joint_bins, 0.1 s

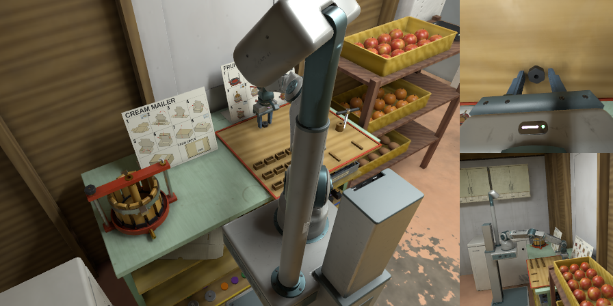R joints 39 78 38 50 -42 63 -11, 685 -289 26, 0 0 -100, -7 100 0, 49. Torso joints 563. Base. Camera -379 450 1005, 66 -33 -67, -49 -87 -5

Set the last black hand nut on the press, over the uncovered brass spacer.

128 128 128 128 128 128 128 0 128 128 128 128
